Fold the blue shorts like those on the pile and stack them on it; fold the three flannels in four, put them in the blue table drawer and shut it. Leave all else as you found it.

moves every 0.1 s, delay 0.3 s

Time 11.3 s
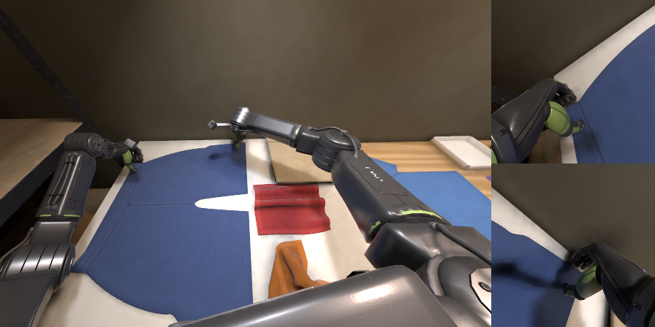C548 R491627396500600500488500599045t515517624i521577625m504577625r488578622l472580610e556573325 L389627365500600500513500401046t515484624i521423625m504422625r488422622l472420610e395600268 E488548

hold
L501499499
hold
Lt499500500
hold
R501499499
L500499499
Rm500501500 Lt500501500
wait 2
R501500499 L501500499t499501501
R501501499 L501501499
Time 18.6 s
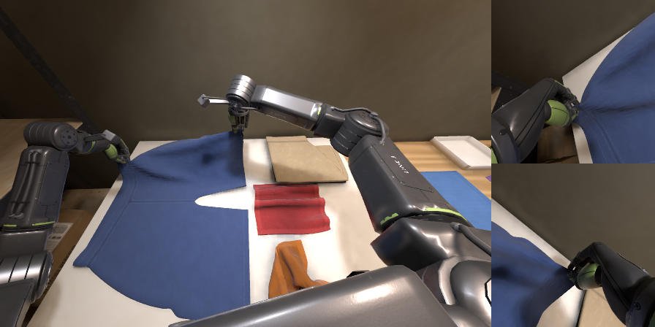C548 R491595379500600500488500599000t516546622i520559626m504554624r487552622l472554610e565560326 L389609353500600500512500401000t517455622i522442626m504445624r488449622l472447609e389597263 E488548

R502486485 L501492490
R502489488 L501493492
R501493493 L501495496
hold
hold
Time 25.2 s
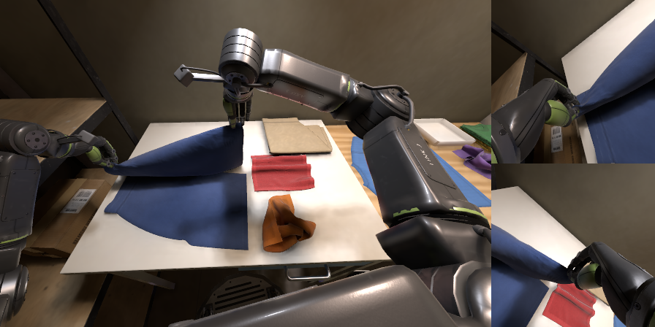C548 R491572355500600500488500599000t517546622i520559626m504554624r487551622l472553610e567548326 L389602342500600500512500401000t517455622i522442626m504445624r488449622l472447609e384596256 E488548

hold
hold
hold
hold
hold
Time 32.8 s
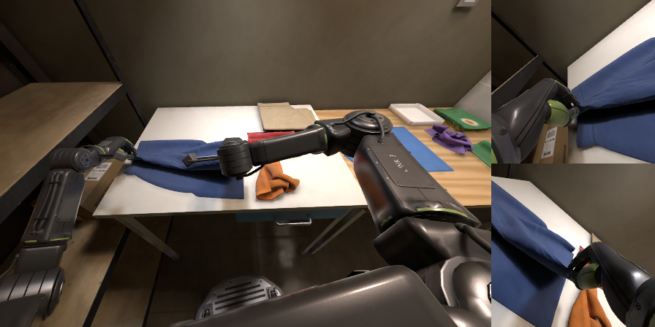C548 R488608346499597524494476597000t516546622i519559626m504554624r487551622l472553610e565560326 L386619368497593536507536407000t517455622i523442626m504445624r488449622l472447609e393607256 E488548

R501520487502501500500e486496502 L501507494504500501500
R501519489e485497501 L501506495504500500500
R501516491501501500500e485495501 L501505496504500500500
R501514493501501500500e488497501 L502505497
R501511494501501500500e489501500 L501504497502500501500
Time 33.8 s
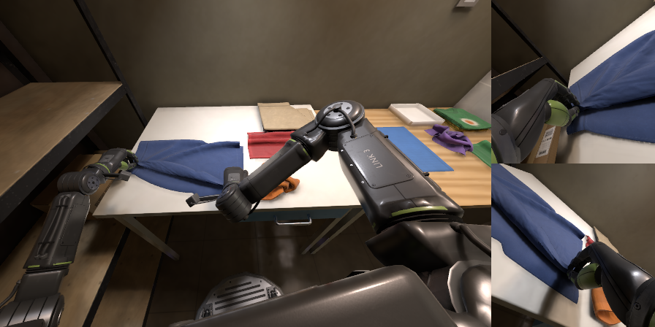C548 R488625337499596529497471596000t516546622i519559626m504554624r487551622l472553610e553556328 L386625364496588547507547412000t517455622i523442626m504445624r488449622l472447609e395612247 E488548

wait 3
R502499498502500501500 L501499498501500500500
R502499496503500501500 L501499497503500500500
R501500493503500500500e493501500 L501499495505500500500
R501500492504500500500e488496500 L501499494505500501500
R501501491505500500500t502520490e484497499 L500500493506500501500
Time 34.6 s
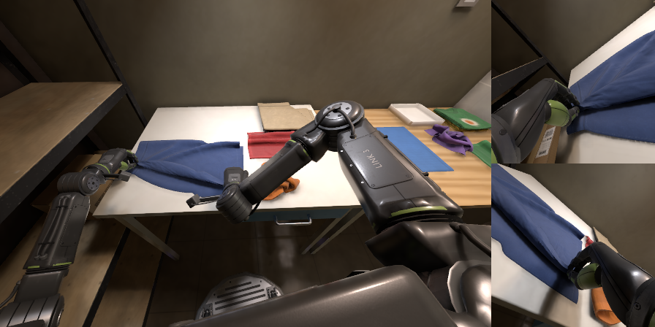C548 R488625336499595531497469595000t516546622i519559626m504554624r487551622l472553610e552556328 L386626364496588548507548413000t517455622i523442626m504445624r488449622l472447609e394613247 E488548

R502501490505500500500e485499499 L500501493507500500500
R502500490505500500500 L501500493507500500500
R502500490506500500500 L501500493507500501500
R501500491506500501500 L501499494507500501500
R501500491504500501500 L501500494506500501500
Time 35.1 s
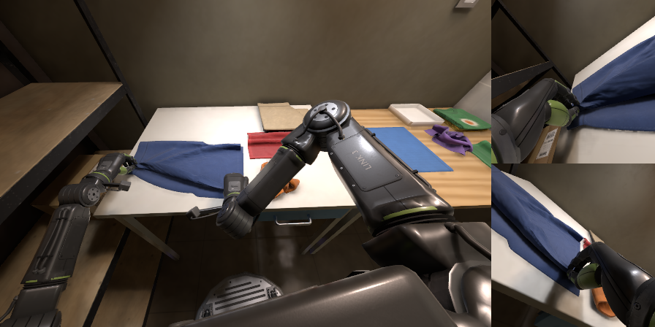C548 R488626332499592539496461592000t516546622i519559626m504554624r487551622l472553610e545556327 L386626361496581559506559419000t517455622i523442626m504445624r488449622l472447609e396616239 E488548

R501500493503500500500 L500500495504500501500
R502500495503500500500 L500499496503500500500
R502500497 L501499498502500500500
hold
R501499499
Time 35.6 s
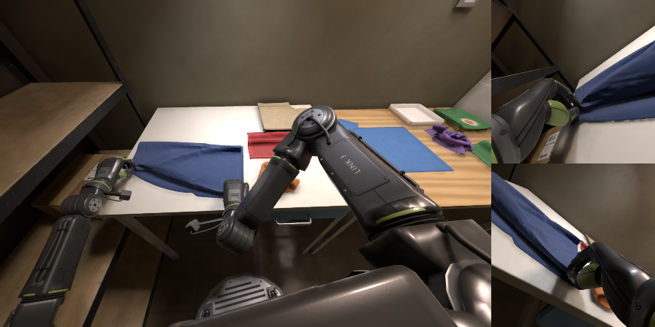C548 R488626328498589546497454589000t516546622i519559626m504555624r487551622l472553610e540559327 L386626359495575566505566425000t517455622i523442626m504445624r488449622l472447609e396617235 E488548

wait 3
Rt502518491i501483494m500495498r500501500l500501500 Lt502482491i497516494m501505498r500499500l500499500
R501499499499500500500t500505498i501491497m500500499r500505500l500505500 L501498500499500500500t500494497i498508497m501501499r500495500l500495500
R501498499t498491502i500499499m500505501r500507499l500507500 L501497499498500500500t499508502i499500499m500496501r500493499l500493500
Rt498486502i499503499m500508501r500510500l500507500 L501496499498500500500t499513503i500496500m500493501r500493499l500494500
R501498499499500500500t498482503i500507500m500511502r500508500l500509500 L501496499498500500500t499517503i500492500m500490501r500492500l500491500
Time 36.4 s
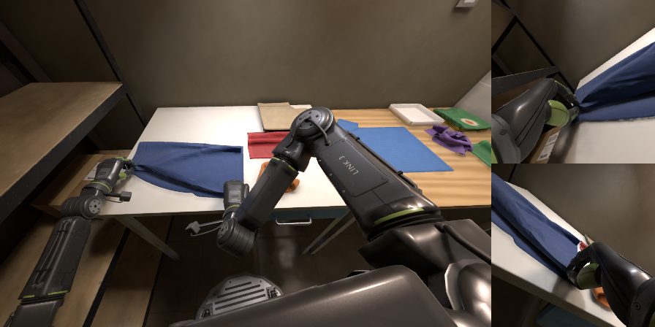C548 R488627328498588547497453588000t517546622i521559626m504554624r487552622l472554609e540560327 L386626359495575567505567426000t516455622i521442626m504445624r488448622l472446609e396617234 E488548

R501497499t499489501i500506500m500506500r500506500 L501496499498500500500t500511501i500494500m500494500r500493501
R501497499499500500500t500492500i500507500m500506500r500507500l501508500 L501495499498500500500t500508500i500493500m500494500r500491501l501492500
R501496499t500496500r500506500l500506500 L501495499498500500500i500496500r500494500l500494500
R501496499499500500500t500494500i500506500m500506500r500507500l500507500 L501495499498500500500t500505500i500494500m500494500r500493500l500493500
R501495499498500500500t500495500i500505500m500505500r500505500l500505500 L501494499497500500500t500504500r500495500l500495500
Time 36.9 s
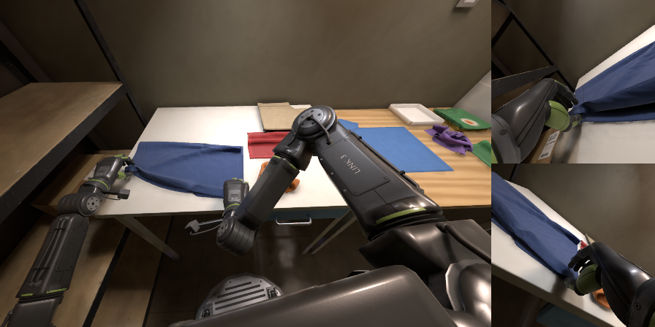C548 R488626328498589545496455589023t515527624i521566625m504566625r487565621l472568610e541559327 L386625358495577563505563423024t515473624i521434625m504434625r488435622l473433609e396616235 E488548

R502494499496500500500t500496500m500504500r500504500l500504500 L502492498495500500500t500504500i500496500m500496500r500496500l500495500
R502492498495500500500t500496500i500504500m500504500r500504500l500504500 L503490496493500499500t500504500i500496500m500496500r500496500l500496500
R502489497494500500500 L503487495493500499500
R502486497494500500500t500497500i500503500m500503500r500503500l500503500 L503486495493500500500t500504500i500497500m500497500r500497500l500497500
R502485498494500500500 L503485496492500500500i500498500
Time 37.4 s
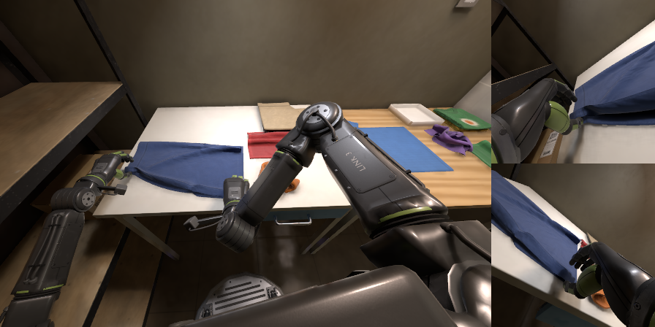C548 R488624327498591541496459591037t515521624i521573625m504573625r487573622l472575610e542557327 L386623358496582558506558419036t515478624i521428625m504427625r488427622l473425609e395615237 E488548

R503485499493500499500t500498500i500502500m500502500r500502500l500502500 L504485497491500499500t500503500i500498500m500498500r500498500l500498500
R503485501492498499500e514480499 L505484499491501499500
R504484503492498499500t500498500m500501500e517472499 L505483500490501499500i500498500m500498500r500498500l500498500
R506483505492498499500r500501500e521473498 L505482500489501500500m500499500l500499500
R508481506492497500500t501498500i500501500m500501500r500501500l500501500 L506481500489502500500t501501500m500499500l500499500
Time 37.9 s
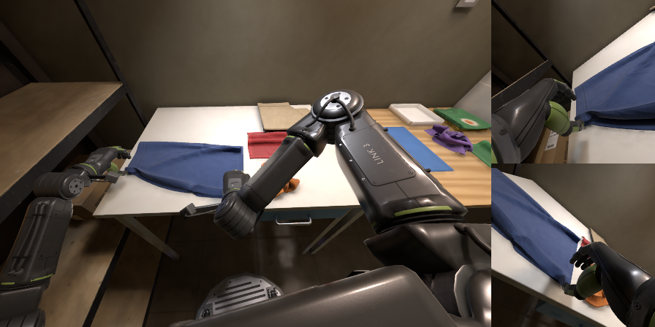C548 R489616326499596527495473596045t515517624i521577625m504577625r487578621l472580610e550548328 L388615355497590543506543410045t514483624i521423625m504423625r488423622l472421609e390610242 E488548

R509480508491497500500r500501500 L507480500490502499500i500499500r500499500
R510480510491497499500t500498500i500502500m500502500r500502500l500502500 L507479500490501499500t500502500i500499500m500499500r500499500l500498500
R511479511492498499500t500499500 L507478501489501500500i500499500m500499500r500499500
R510479511492498499500r500501500 L508479501490501500500
R506486507 L505486500494501500500
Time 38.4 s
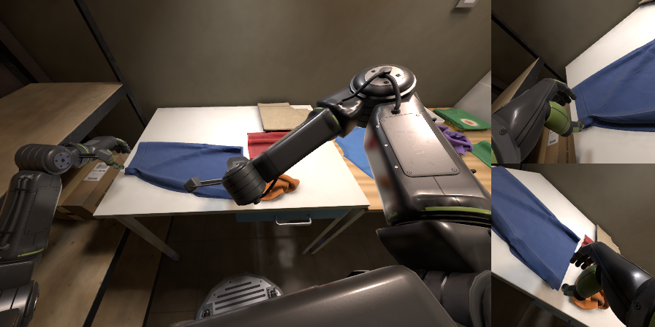C548 R493606330499599511490489599048t515515624i521578625m504579625r487579621l472581610e564537325 L390606355499597524504524403048t515485624i521422625m504422625r488421622l472419610e386601254 E488548

R503495502
R501499499500500500500
hold
R501499499
R501494499e501495500 L502494499e501496502
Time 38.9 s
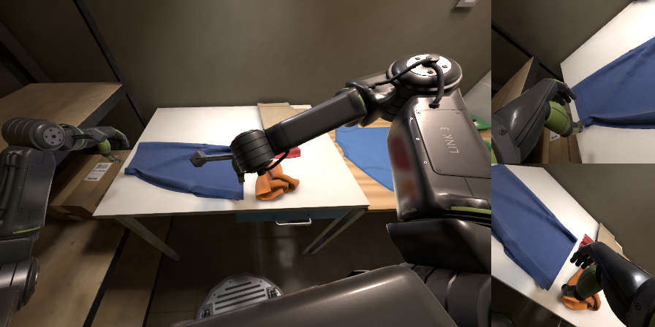C548 R495601333500600504488496599050t515515624i521579625m504580625r487580621l472582610e571534322 L392601355499599514503514401050t515486624i521421625m504421625r487421622l472418610e386596260 E488548

R501486499e501487500 L502485499e501487502
R501479499e501480500 L501477500e500480502
R501476500e501478499 L501474500e500478502
R501476500e502479499 L501476499e500479502
R501479499e501481500 L501479499e501481501
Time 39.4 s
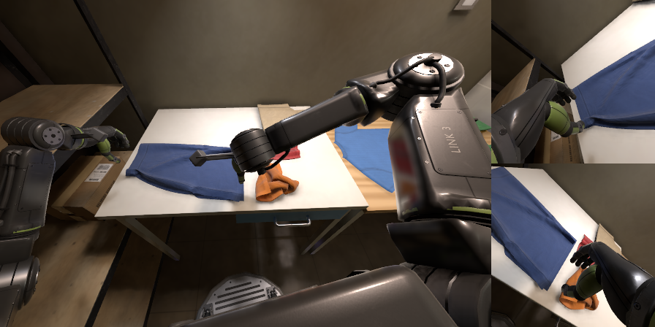C548 R496600332500600504488496599050t515515624i521579625m504580625r487580621l472582610e571533322 L392600355499599514503514401050t515486624i521421625m504421625r487421622l472418610e386596261 E488548

R501487499e499485501 L501487499e501484498
hold
hold
hold
hold
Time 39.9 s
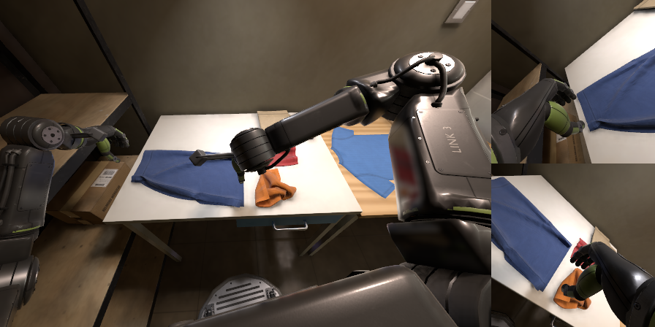C548 R495600333500600504488496599050t515515624i521579625m504580625r487580621l472582610e571534322 L392600355499599514503514401050t515486624i521421625m504421625r487421622l472418610e386596260 E488548

hold
R501499498500501500500 L505499499500502500500
R501500496500503501500 L509500499499504500500
R501502495500504501500 L513501499499505500500
R501502495500505500500 L514501500500506500500
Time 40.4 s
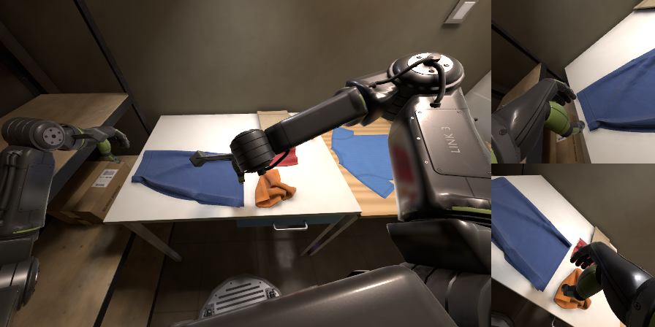C548 R496601332500600504488497599050t515515624i521579625m504580625r487580621l472582610e571533322 L392601355499599514503514401050t515486624i521421625m504421625r487421622l472418610e386596260 E488548

R501502494500506500500 L516501500500508501500
R500502494500507500500 L518501499500509501500
R501503493500507500500 L519502499499509501500
R501503492500508500500 L521503500499510500500
R501503492500508500500 L522502500499511500500
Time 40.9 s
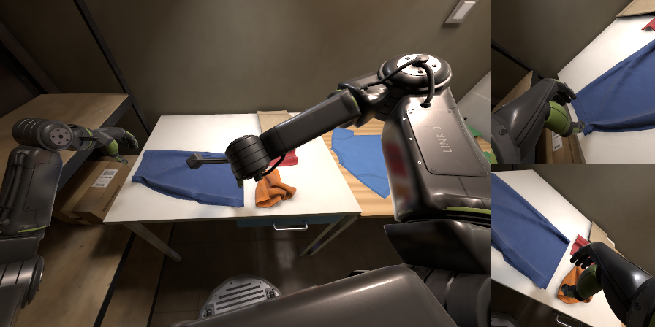C548 R495602330500600503499497600050t515515624i521579625m504580625r487580621l472582610e567534323 L400602355500599513489513402050t515486624i521421625m504421625r487421622l472418610e387597261 E488548

R501503492500509500500 L524503500499511501500l500501500
R500504491499509500500 L525503500499512501500
R500505490499510500500 L526503499499513501500
R501505490500510500500 L527503499500514501500
R501504490500511501500e484497500 L529504500499514500500
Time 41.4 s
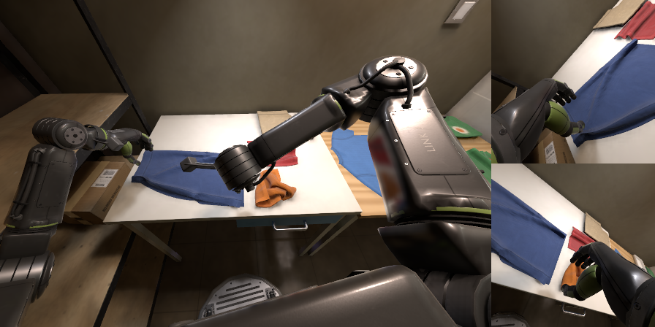C548 R495605326500600503515497599050t515515624i521579625m504580625r487580621l472582610e560536325 L412605355501599511469511406050t515486624i521421625m504421625r487421622l472419610e390597264 E488548

R500504490500511501500e481490498 L530504500499514500500
R500505490500511500500e480488497 L530504500499514501500
R501505489499511500500e481489496 L529505500499515501500
R501505489499511500500i500499500m500499500r500499500e484496498 L530505500499515501500t500499500
R500505490500511500500 L531504500499515501500
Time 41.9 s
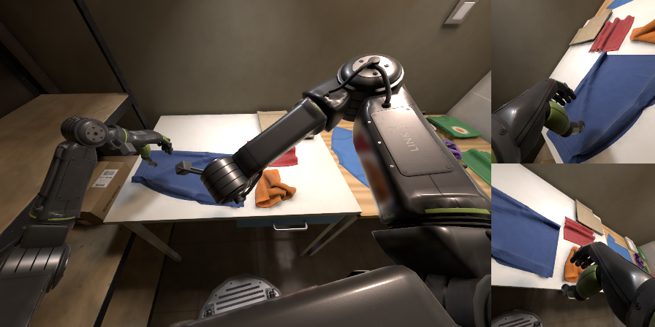C548 R495608321500600503533498594050t515515624i521579625m504580625r487580621l472582610e552535325 L426607355503600509447509416050t515486624i521421625m504421625r487421622l472419610e394598268 E488548

R501506489500512500500 L531504500499515501500
R501505490500512500500 L530504500499514501500
R500505489499511500500 L530504499499514501500
R500504489499511500500 L529504499499514500500
R501504490500510500500e487499497 L529504500499514500500
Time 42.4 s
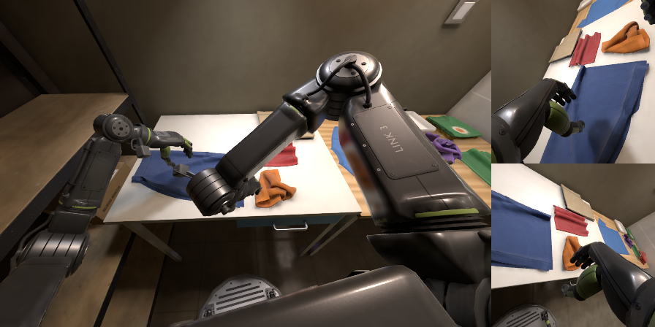C548 R495611315500600502555498584049t515514624i521578625m504579625r487579621l472582610e541535324 L444611355502600505423505436049t515485624i521421625m504421625r487421622l472419610e402598276 E488548

R501505490500510501500e487492495 L528504500499514501500
R500504490500510501500t500501500l500499499e489496497 L526503499499513501500m500501500
R500503491499510500500 L525504499499512501500
R501504492499509500500 L524503500500512501500
R501504492500508500500 L523503500500511500500
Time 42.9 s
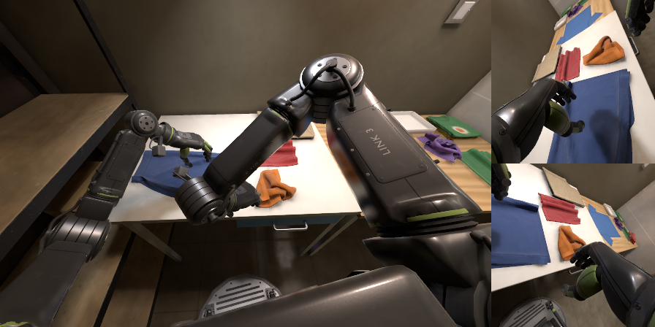C548 R494614310500600501569499572049t515514624i521578625m504579625r487579621l472582610e536534323 L458614355502600503410503456049t515485624i521421625m504421625r487421622l472419610e409597282 E488548

R500503492500508500500 L522503499499510500500
R500503493500507500500 L520502499499509501500
R501503493500506500500 L518502500500509501500
R501502494500506500500 L516502499500508500500
R500502495500506500500 L514501499499506500500
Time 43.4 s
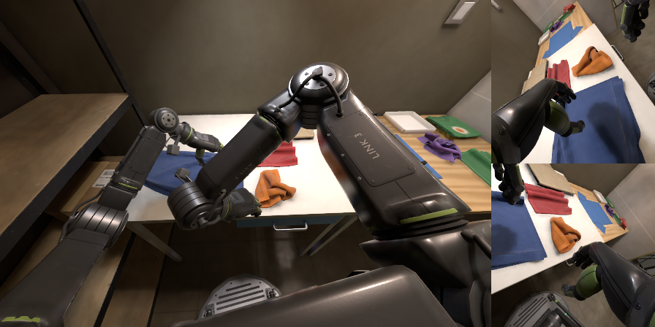C548 R494617306500600500581500559048t515515624i521578625m504579625r487579621l472581609e531538323 L471616355501600501402501478049t515485624i521421625m504422625r487421622l472419610e419594289 E488548

R500501495500505501500 L512501499499505500500
R500501496499503501500 L510501499500505500500
R500500497499502500500 L506500499
hold
R501499499
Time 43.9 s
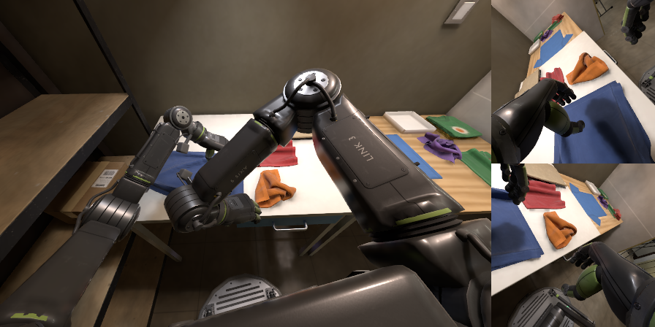C548 R494618303499600500586501551048t515515624i521578625m504579625r487579621l472581609e530540323 L478618355501600500400501490049t515485624i521421625m504422625r487421622l472419610e424593292 E488548

hold
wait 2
B503502497
B512507488
B525513476
B536518466
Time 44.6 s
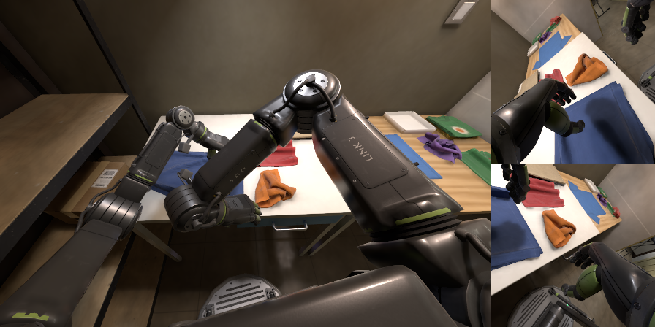C548 R494619303500600500587501550048t515515624i521578625m504579625r487579621l472581609e529540323 L478618355501600500400501491049t515485624i521421625m504422625r487421622l472419610e424592293 E488548

B544522460
B547523457
B545523457
B539520462
B530515471
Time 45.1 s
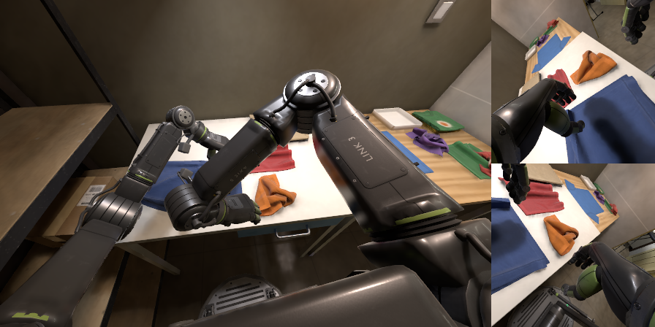C548 R494618304500600500587501550048t515515624i521578625m504579625r487579621l472581609e529540324 L478618356501600500400501490049t515485624i521421625m504422625r487421622l472419610e424592293 E488548

B519509482
hold
hold
hold
hold
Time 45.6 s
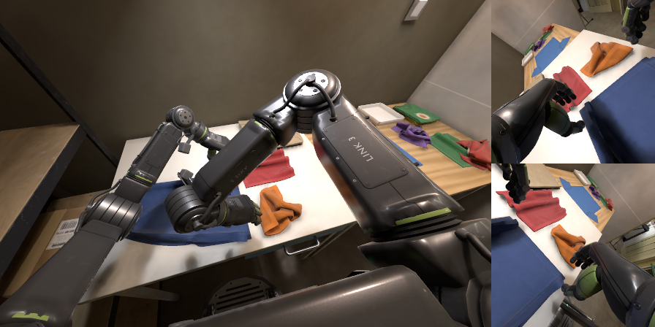C549 R495619302500600499587500550048t515515624i521578625m504579625r487579621l472581609e531540321 L479618354501600500400501491049t515485624i521421625m504422625r487421622l472419610e426593291 E488548

hold
R499500502500500500500
hold
hold
R501499498
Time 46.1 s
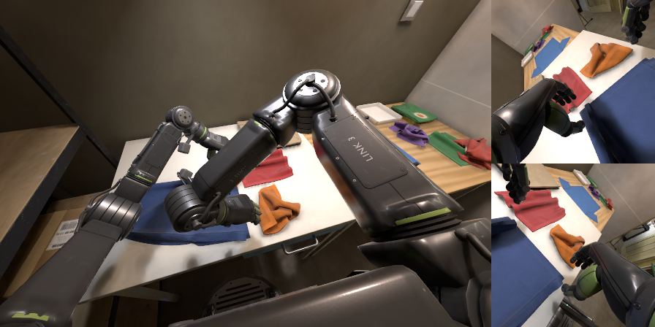C548 R494619303500600500587500550048t515515624i521578625m504579625r487579621l472581609e530540323 L478618356501600500400501491049t515485624i521421625m504422625r487421622l472419610e425592293 E488548

hold
L500501497t500503500i500497500m500496500r500497500l500497500
L500506491
L500511485t500507500i500494500m500493500r500494500l501496500
L499513483
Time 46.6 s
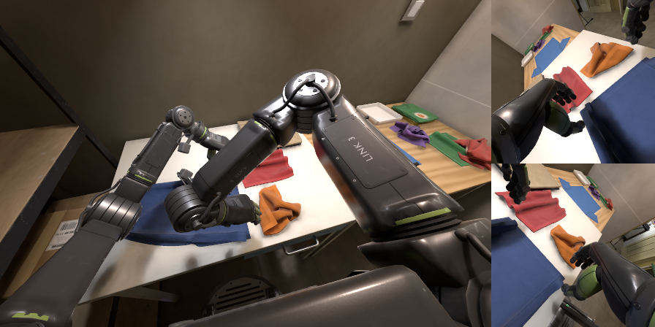C548 R494618303500600500587500550048t515515624i521578625m504579625r487579621l472581609e529540323 L479618355501600500400501491049t515485624i521421625m504422625r487421622l472419610e424593292 E488548

L499512483t500507500i500493500m500494500r500493500l500493499
L500512485t500505500m500495500
L500512487t500507500i500494500m500494500r500493500l500494498
L500513488i500495500m500495500l500496499
L500512490t500507500i500494500m500494500r500494500l500495498
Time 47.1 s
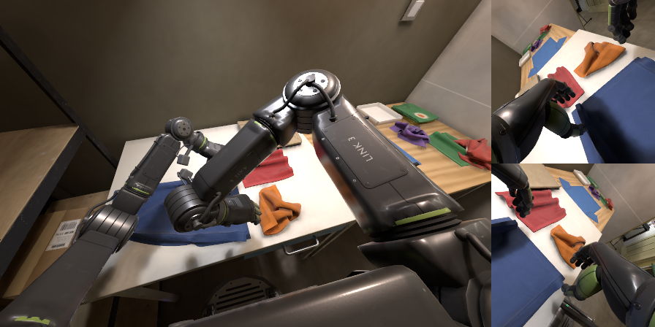C548 R494619303500600500587500550048t515515624i521578625m504579625r487579621l472581609e530540323 L478624348501600500400501491066t515494624i521412625m504412625r487412622l473410609e421600286 E488548

L500512492500501501500
L500512492i500497500m500497500r500497500l500497499
L500513493m500498500
L500514495t500501500i500499500r500499500l500499499
L501514495m500499500
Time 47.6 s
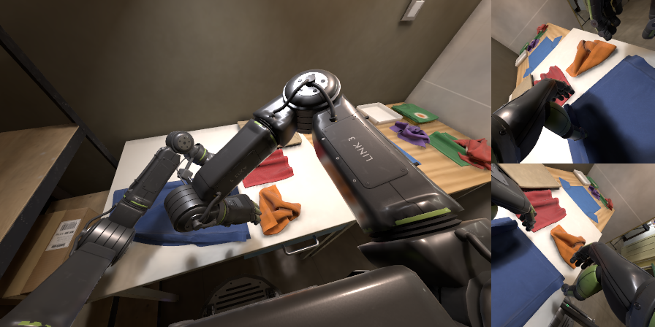C548 R494619303500600500587500550048t515515624i521578625m504579625r487579621l472581609e530540323 L478631343500600500400500491083t515503624i521405625m504405625r487404622l472403606e419604282 E488548

L501512496t500501500i500499500m500499500r500498500l500498499
L500510497
L500507498
L500503500
L500501502l499498499
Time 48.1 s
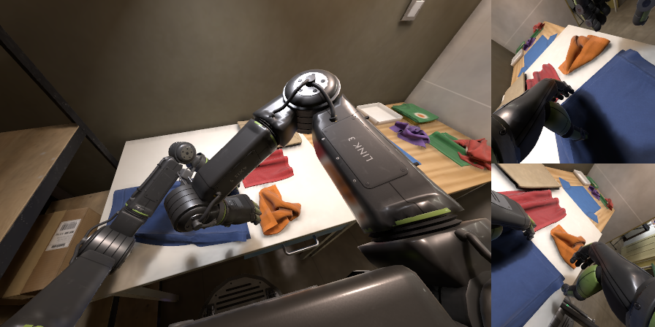C548 R494619303500600500587500550048t515515624i521578625m504579625r487579621l472581609e530540323 L478639340500600500400500492087t515504624i521402625m504403625r487402622l473405607e418608279 E488548

L499500505
L499500507
L498499509
L498499509
L498499508
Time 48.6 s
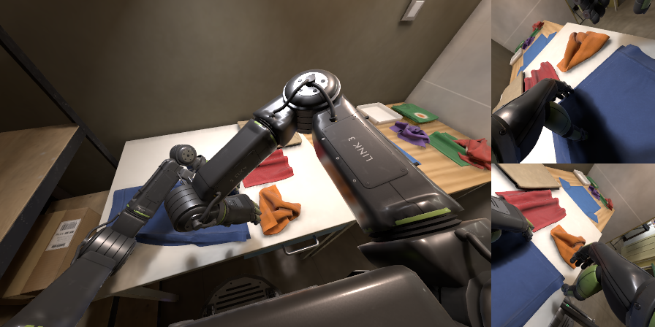C548 R494619303500600500587500550048t515515624i521578625m504579625r487579621l472581609e530540323 L477642341500600500400500491088t515505624i521402625m504402625r487401622l473404606e419608279 E488548

L498500508
L498499508
L498499508
L498499508
L498499508
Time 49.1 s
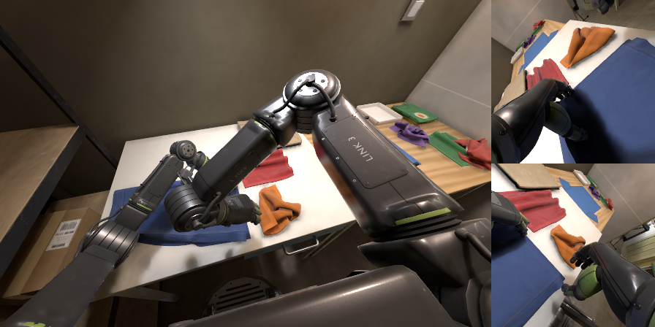C548 R494619303500600500587500550048t515515624i521578625m504579625r487579621l472581609e530540323 L476642346500600500400500491088t515505624i521402625m504402625r487401622l473404606e421606282 E488548

L498499508
L498499508
L498498509
L499498508
L500499504
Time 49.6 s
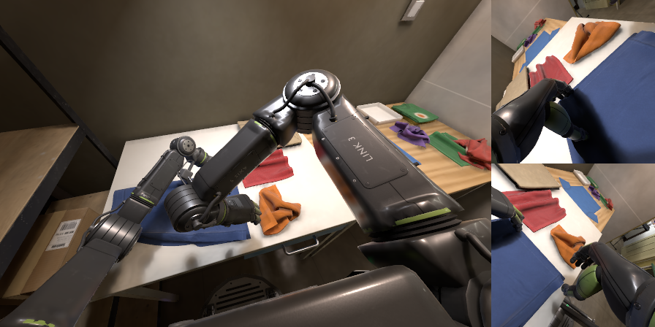C548 R494619303500600500587500550048t515515624i521578625m504579625r487579621l472581609e530540323 L474642351500600500400500491088t515505624i521402625m504402625r487401622l473404606e423603285 E488548

hold
L500499499
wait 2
R501508500500501500500m500499500 L503496500t500498500i500503500m500502500r500501500l500501500
R502518500t500501500r500499500 L506493500t500494501r500507500l500503501
R502521500500501500500t500506500i500497500m500499500 L508493500t500482501i499509501m500505500
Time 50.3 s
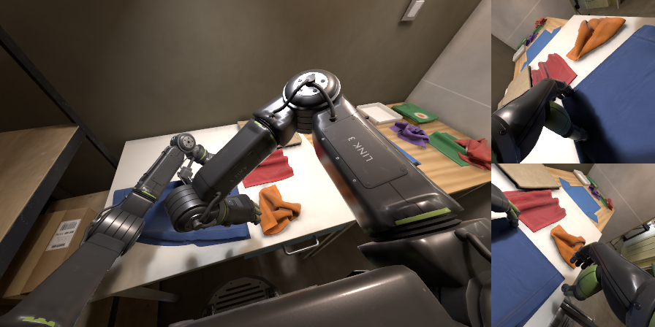C548 R494619303500600500587500550048t515515624i521578625m504579625r487579621l472581609e530540323 L473642355500600500400500491088t515505624i521402625m504402625r487401622l473404606e424601287 E488548

R502519501500501500500t500501500i500500501l500499500e500519502 L508494500t501470500i499515501m500508500r500506500l499500500
R502518500500502500500i500499500e501521502 L507496500t501471498i499516501m500509500r500504500l499499500
R502517500 L507498500t499505499i500500499m500505500r500504500l499504500
R502515500 L509499500t499514499i501499499m500505500r500504500
R502514500500501500500e501515501 L510499500t499502500i501505499m501500500r500506500
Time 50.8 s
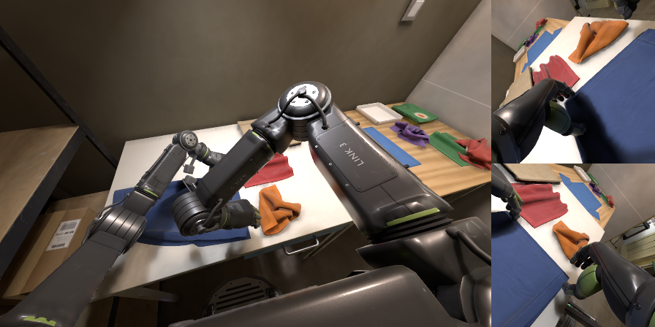C548 R494627304500600500587500549044t515518624i521577625m504578625r487578621l472581609e529546324 L476639355500600500400500491061t516487626i521412626m504408625r487408622l473410609e426600288 E488548

R502513500i500501500e501515501 L510500501t500495500i500507500m500501500r500505500l500503500
R502512500501501500500e501512500 L510501501t500498500i500504500m500505500r500505500l500506500
R501511499 L507501499m500505500r500505500
R501509500500501500500 L505500499m500505500r500505500
R501508499 L502503499i500501500m499500500r500506500l500503500
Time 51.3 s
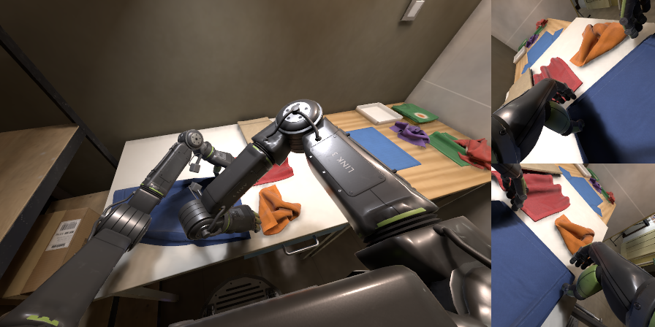C548 R495636304500600500589500547046t515517624i521577625m504578625r487578621l472580609e529555324 L481639356500600500400500491049t515482625i521422626m504414625r487416622l472415609e429599289 E488548

R500506499 L501503499t501495499i500503499m500500499r500506500l500504500
R500506499 L500504499t501500500i500500499m500503500r500500499l500499500
R500506499e502510500 L500505499t500501500i500499500r500498500l500498500
R500505499e502509500 L500505499
R501503499e502506500 L500505499r500499500
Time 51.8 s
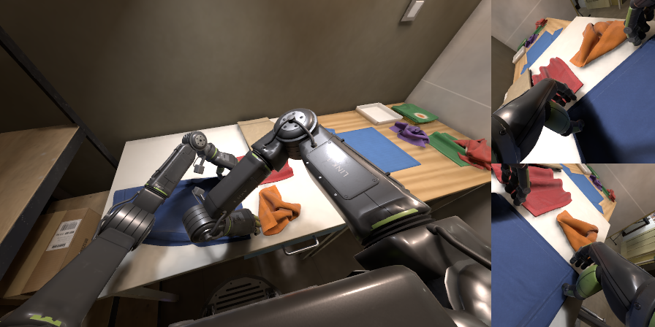C548 R496642304500600500589500545046t515516624i521577625m504578625r487578621l472580609e529560324 L483642356500600500400500491044t515481624i521425625m504419625r487425622l472423609e430600289 E488548

R501502499 L500503499
Lt500501500
hold
Lt500501500
Rt500502500i500497500m500497500r500497500l500497500 Lr500504500l500504500
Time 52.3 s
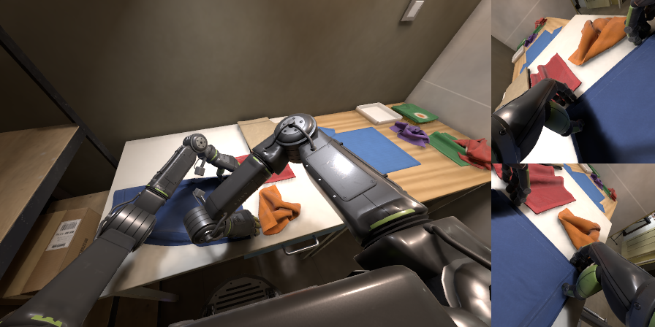C548 R495644305500600500589500545046t515517624i521578625m504578625r487578621l472580609e529562324 L483644356500600500400500491045t515483624i521423625m504422625r487422622l472421609e431600289 E488548

Rt500508500i500496500m500498500r500494500l500495500 Lt500492500i500504500m500502500r500506500l500505500
Rt501518497i500492499m500496499l500495500 Lt501484498i500508499m500504499
Rt502523495i500489498m500494498r500496500l500496500 Lt502478495i500511498m500506498r500503500l500503500
Rt502522494i500489498m500493498r500496500l500496500 Lt502478494i499511498m500507499r500504500l500504500
R502501500t501513497m500494500r500495500l501495500 Lt501487497m500506500r500505500l500505500
Rt500502500i500497500r500495500l501495500 Lt500498500i500504500r500505500l500505500
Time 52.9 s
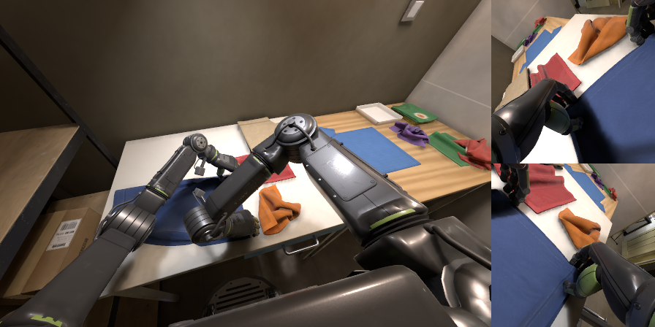C548 R495644305499600500589501545031t515526623i521571624m504574625r487573622l472575609e530562324 L483644357499600500400499491033t515475624i521429625m504425625r487428622l472425609e431600290 E488548

Rt499496503i500500501r500495500l500495500 Lt499504502i500501500m500503500r500505500l500505500
Rt499495502m500498500r500496500l500496500 Lt499505502r500504500l500504500
Rt499494503r500496500l500496500 Lt499506503i500499501r500503500l500503500
Rt499499501i500498500m500497500r500497500 Lt500501501i500502500m500502500r500502500
Lt500496500i500504500m500503500l500502500
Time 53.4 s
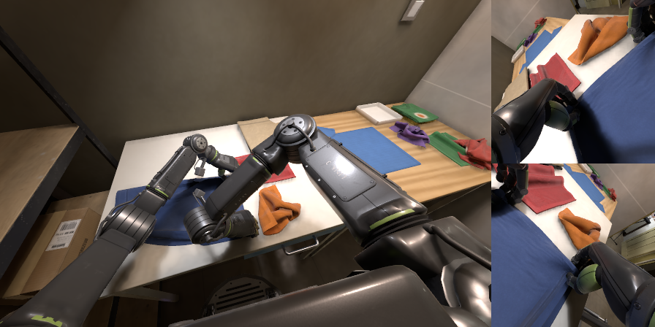C548 R496644305500600500589500545012t517539621i521564624m504567624r487566622l472567609e529562324 L483644356500600500400500491012t516462621i521436624m504432624r487435622l472433609e431600289 E488548

Rt500507498i500494499m500496500r500498500l500498500 Lt501488496i500508498m500506499r500502500
Rt500512496i500492498m500495499r500497500 L500500499t501485494i500510497m500507498r500502500l500502500
Rt501517493i499489497m501493498l500498500 Lt501483493i500511497m500507499r500503500l500503500
Rt502518492i499489496m501493497r500497500l500498500 Li500512496m500506498
Ri499488496m500493498r500497500l500498500 Lt501485493i499513496r500503500l501502500
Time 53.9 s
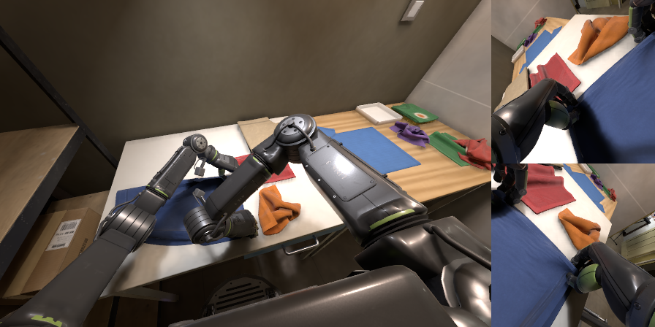C548 R496644305500600500589500545007t516540621i521561624m504564625r487562622l472563609e529562324 L483644356500600500400500491005t517458621i521439624m504437624r487438622l472436609e431600289 E488548

Lt501484493i499514496m501506498l501502500
Rt501517492i500487496m500494498r500497499l500498500 Lr500502500
Rt501518492m500494498r500497499 Lt501483492i500514495r500502500l500502500
Ri500486495m500493498 Lt501482492i500515495m500506498r500502500l500502500
Rr501497499l500499500 Lr500502500
Rt501519492l500499500 Ll500501500
Ri499485495r500497500l500499500 Lt501481491i499516494m500507497r500502500l500501500
Rt501519491m501493497l500499500 Ll500501500
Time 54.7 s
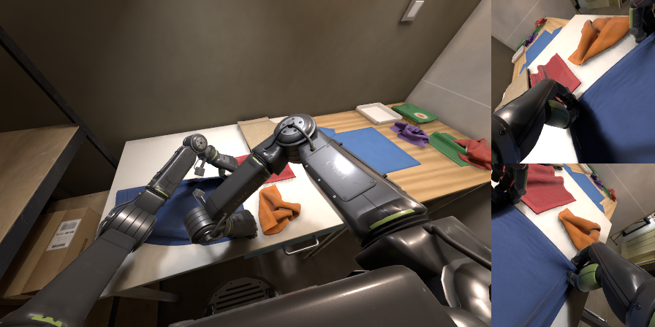C548 R496644305500600500589500545002t517543621i521560625m503559624r487558622l472559609e529562324 L483644356500600500400500491001t517456621i522440625m504441624r487443622l473442609e431600289 E488548

Rt501520491m501492497r500497500l500498500 Ll500501500
Ri499484494 Li498516494
R500499499 L500498499
R499494499 L499493499
R498489498i499483494m500492497 L497487499
R497483497r500499500 L496482498t501481491i499517494r500501500
R495479497t502521490m501492497r500499500l500499501 L495479497m500507498l500501500
R494477498500499500500i500483494m501492497r500498500 L494476497500499500500
